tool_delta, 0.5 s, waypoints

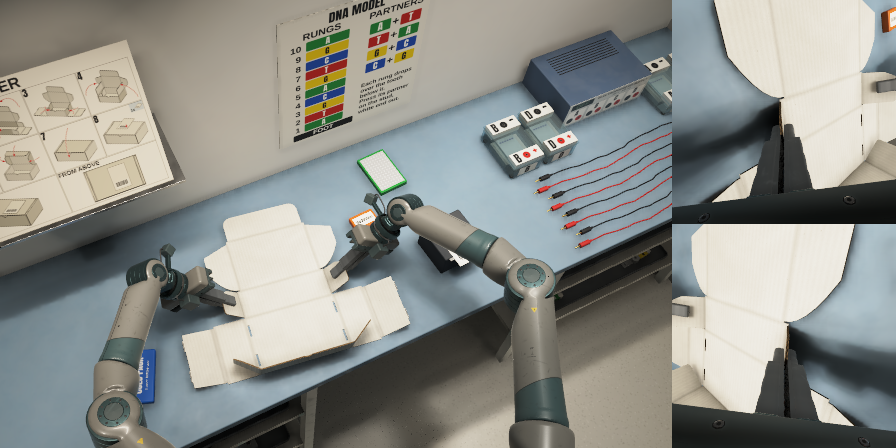R 82 1649 873, -58 78 -24, 73 63 27, 2. L -182 1648 785, 61 77 16, 74 -63 22, 2. Base. Camera 1685, 4 85 52, 100 -5 0

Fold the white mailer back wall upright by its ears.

R474498489514525447498 L474502489487524553498 B500500500
